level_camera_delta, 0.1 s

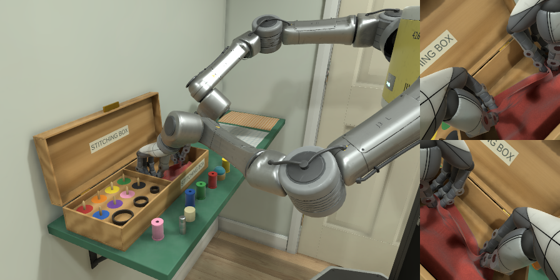R -94 470 924, -4 100 1, -98 -5 21, 0, tips 17 43 135, 25 55 136, 6 55 136, -11 51 132. L -150 468 800, -6 100 4, 81 7 -59, 0, tips 18 -48 132, 24 -63 135, 6 -59 135, -11 -58 131. Base. Camera 498, 1 39 92, 100 -3 0

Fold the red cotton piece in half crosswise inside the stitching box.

R502501499500500499500t502521492i497487495m500495497r500500500 L500500500t500490496i499507497m500504498r500500500
